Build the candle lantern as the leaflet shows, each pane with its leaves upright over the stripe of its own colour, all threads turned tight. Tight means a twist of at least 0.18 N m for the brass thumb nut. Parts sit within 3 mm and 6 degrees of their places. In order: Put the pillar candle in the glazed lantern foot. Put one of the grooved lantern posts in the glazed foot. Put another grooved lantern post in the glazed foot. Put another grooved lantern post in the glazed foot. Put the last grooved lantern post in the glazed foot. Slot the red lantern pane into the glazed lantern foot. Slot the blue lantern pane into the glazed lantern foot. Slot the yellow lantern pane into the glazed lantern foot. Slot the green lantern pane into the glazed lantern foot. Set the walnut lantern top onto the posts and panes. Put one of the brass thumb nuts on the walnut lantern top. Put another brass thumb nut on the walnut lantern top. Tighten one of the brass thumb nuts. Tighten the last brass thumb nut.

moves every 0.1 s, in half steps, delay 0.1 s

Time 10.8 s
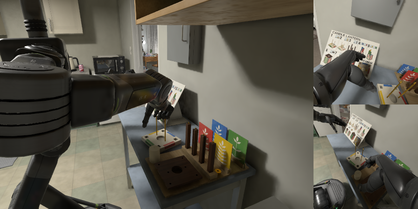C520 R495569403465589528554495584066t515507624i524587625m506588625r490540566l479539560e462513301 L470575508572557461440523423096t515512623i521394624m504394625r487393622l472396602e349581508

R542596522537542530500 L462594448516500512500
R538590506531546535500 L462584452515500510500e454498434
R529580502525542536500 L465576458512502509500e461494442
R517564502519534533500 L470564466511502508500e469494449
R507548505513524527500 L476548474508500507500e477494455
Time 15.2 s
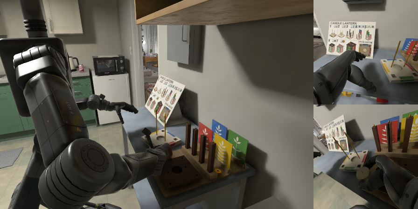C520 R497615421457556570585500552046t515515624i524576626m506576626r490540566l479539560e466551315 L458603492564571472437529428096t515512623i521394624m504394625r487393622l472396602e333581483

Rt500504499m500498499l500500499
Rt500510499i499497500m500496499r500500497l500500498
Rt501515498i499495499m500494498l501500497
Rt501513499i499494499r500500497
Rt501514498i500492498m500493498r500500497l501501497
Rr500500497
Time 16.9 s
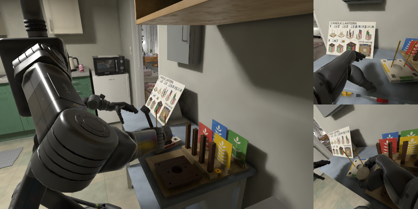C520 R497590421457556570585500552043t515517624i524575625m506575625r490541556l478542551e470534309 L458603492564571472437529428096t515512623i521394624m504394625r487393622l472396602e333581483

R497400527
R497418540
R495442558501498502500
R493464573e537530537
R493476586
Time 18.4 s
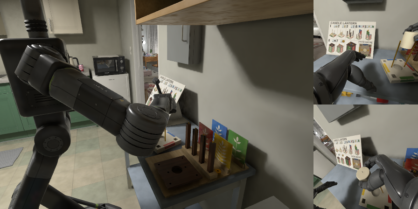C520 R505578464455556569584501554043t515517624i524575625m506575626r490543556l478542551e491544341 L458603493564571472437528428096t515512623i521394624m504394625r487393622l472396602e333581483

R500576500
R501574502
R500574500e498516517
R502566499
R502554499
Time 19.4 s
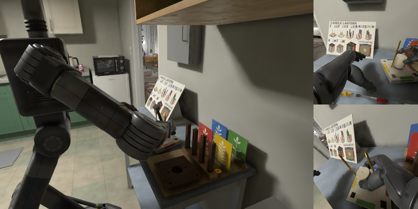C520 R505608464455556569584501554043t515517624i524575625m506575626r490543556l478542551e490552347 L458603493564571472437528428096t515512623i521394624m504394625r487393622l472396602e333581483

hold
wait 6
R499502498495500498500
R499506498491500496500
R499510498493500495500
R500512500496500497500
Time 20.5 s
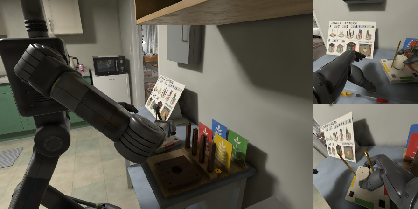C520 R505610463456560567584501554043t515517624i524575625m506575626r490543556l478542551e489553347 L458603493564571472437528428096t515512623i521394624m504394625r487393622l472396602e333581483

R501512502
R501510502
R500508500
hold
R500498500
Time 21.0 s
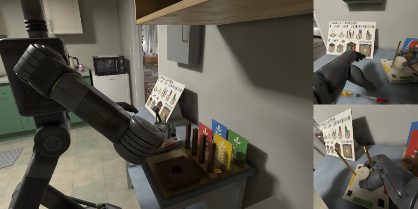C520 R505612463456561567584501554043t515517624i524575625m506575626r490543556l478542551e488555348 L458603493564571472437528428096t515512623i521394624m504394625r487393622l472396602e333581483

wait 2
R500502500
R500506500499502498500
R501508502
R501508502497500499500t502510499i499495500m500495499
Rt501504500i500498500m500498500
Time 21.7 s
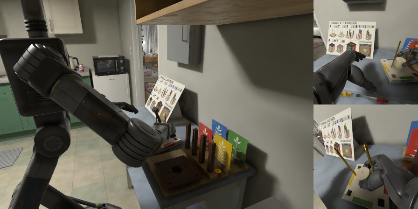C520 R505613463457561567585501553043t515517624i524575625m506575626r490543556l478542551e487557348 L458603493564571472437528428096t515512623i521394624m504394625r487393622l472396602e333581483

Rt500499500i500501500m500501500
Rt499499500m500501500
Rt499498500i500502500m500502500
Rt500498500i500503500m500503500
Rt500495500i500506500m500506500r500499501l500499501
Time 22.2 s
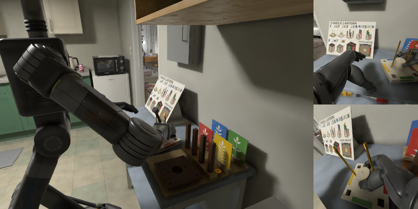C520 R505614463457562566584501554047t515515625i524576626m506577626r490543556l478542551e487556348 L458603493564571472437528428096t515512623i521394624m504394625r487393622l472396602e333581483

Rt500494500i500508500m500508500r500499502
Rr500498506l500499504
Rt500498500r500499504l501497505
Rl501498506
Rr500498503l501500503
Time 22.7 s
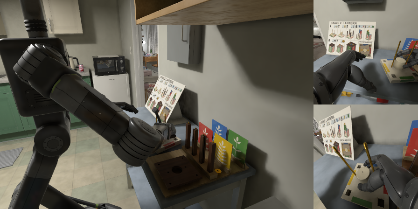C520 R505614463457562566584501554062t515508625i524585626m506585626r490541560l478540554e487556348 L458603493564571472437528428096t515512623i521394624m504394625r487393622l472396602e333581483

R500498500r500498503l500501503
Rr500499503l501500502
Rr500500503l500500502
hold
Rr500501503
hold
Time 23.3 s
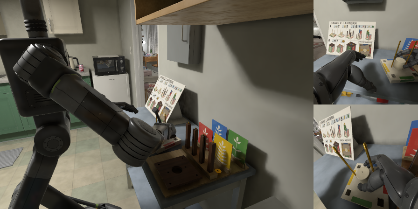C520 R505614463457562566584501554062t515508625i524585626m506586626r490539565l478539560e487556348 L458603492564571472437529428096t515512623i521394624m504394625r487393622l472396602e333581483

R502494499r500502503l501500500
R503484494
R509464483
R516442471r500500499
R520422459r500499499
R523410451e520414450
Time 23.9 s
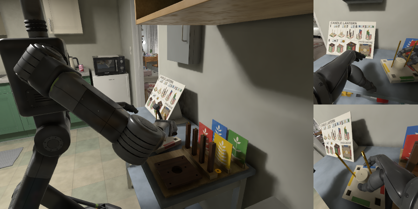C520 R507607460457562566584501554062t515508625i524585626m506586626r490541568l479539560e489551344 L458603493564571472437528428096t515512623i521394624m504394625r487393622l472396602e333581483

R523408451r500499499e518408454
R523414455r500500499e513406458
R516432463e507428471
R511450475e501450477
R503472489
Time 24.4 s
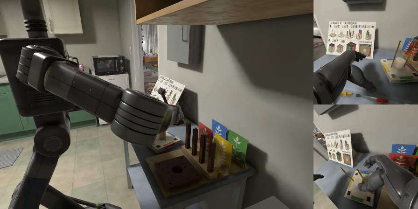C520 R512588449458562566585501553062t515508625i524585626m506586626r490540566l479539560e492531333 L458603492564571472437529428096t515512623i521394624m504394625r487393622l472396602e333581483

R501488497
hold
hold
hold
hold
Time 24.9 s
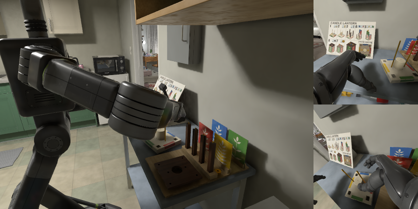C520 R513583446457562566584501554062t515508625i524585626m506586626r490540566l479539560e492528331 L458603492564571472437529428096t515512623i521394624m504394625r487393622l472396602e333581483

hold
Rt500499500i499501500m500499499
Rt500495501i498507501m499488496
Rt500488500i495513500m499470481
Rt500483499i494516499m499464463
Rt500485498i494513498m500473460
Ri497507498m501488473
Ri497502499m501496489
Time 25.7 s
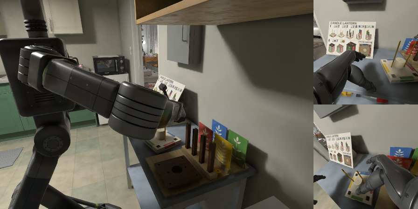C520 R513583446457562566584501554069t515491624i518603625m505547590r490540566l479539560e492528331 L458603492564571472437528428096t515512623i521394624m504394625r487393622l472396602e333581483

Rm501499493
Ri499502499
R502498499497500499500t500505501i500494501
R503496494491502496500t500511501i500488501
R508494482480502488500t500515501i500489500
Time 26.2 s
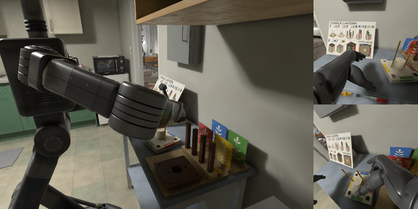C520 R513583446457562566584501554068t515489623i515601625m506544575r490540566l479539560e492528331 L458603492564571472437528428096t515512623i521394624m504394625r487393622l472396602e333581483

R515492469467504482500t500513500i500493499
R523492455452506476500t500512500i500493499e500472491
R530492447440508470500t500513500i500489500e507462501
R540494448432510465500t500513500i500488500e518464520
R550494458428510462500t500511500i500488500e531468547
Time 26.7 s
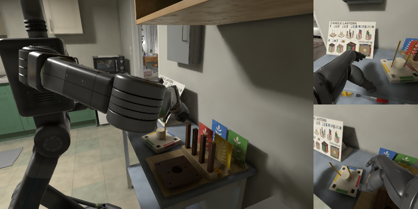C520 R518582436473586542587503549039t515510624i515585625m506543575r490540566l479539560e492522329 L458603492564571472437529428096t515512623i521394624m504394625r487393622l472396602e333581483

R560496471426508461500t500509500i500493500e542470575
R567498485425508464500t500501500m500500499e548472602
R566502495431508467500t500498500i500498500e543480609
R560502501440508471500t500502500i500497500e533482605
R547502501455506477500t500504499i500495499e522488584
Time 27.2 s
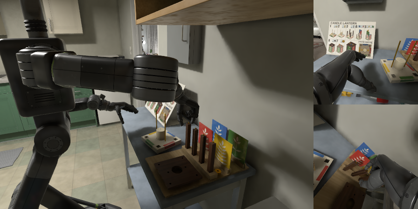C520 R535582426505599485592502540024t515520624i515573625m507543574r490540566l479539560e501515347 L458603493564571472437528428096t515512623i521394624m504394625r487393622l472396602e333581483

R531500501469502485500t500502500i500498500m500500501e513494559
R516498500482500492500t500502500i500498500e506500536
Rt500505499i500495499m500500499r500500498l500500499
R500502500t500501500i500499500m499500500r500499500l500499500
Ri500502500r500500501
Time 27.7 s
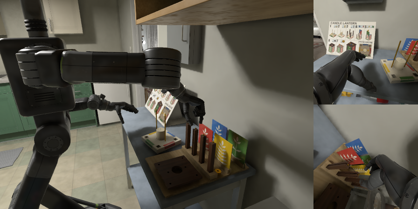C520 R542582426515591461593500537017t515524624i515569625m507543574r490540566l479539559e504514360 L458603493564571472437529428096t515512623i521394624m504394625r487393622l472396602e333581483

Rm500500501r500500501l500500501
hold
R500508500
R500518500
R500534500499502498500
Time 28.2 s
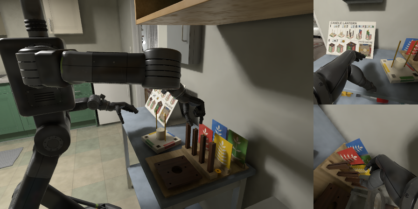C520 R542583426515591461593500537018t515524624i515571625m506543574r490540566l479539560e504514360 L458603493564571472437528428096t515512623i521394624m504394625r487393622l472396602e333581483

R500544500
R499542498
R499528498
hold
R500504500
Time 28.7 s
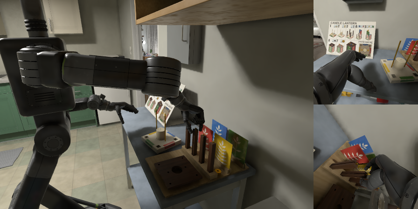C520 R543592426516591460593500536018t515524624i515571625m506543574r490540566l479539560e504519362 L458603493564571472437528428096t515512623i521394624m504394625r487393622l472396602e333581483

hold
Rt500505500i500497500
hold
Ri500497500
Rt500504500i500497500
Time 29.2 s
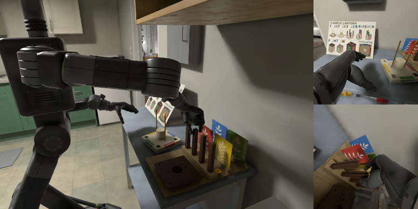C520 R543593426516591461593500536014t515527624i515569625m506543574r490540566l479539560e504520362 L458603493564571472437528428096t515512623i521394624m504394625r487393622l472396602e333581483

Ri500497500
Rt500503500i500496500
Rt500503500i500496500
Rt500504500i500496500
Ri500496500
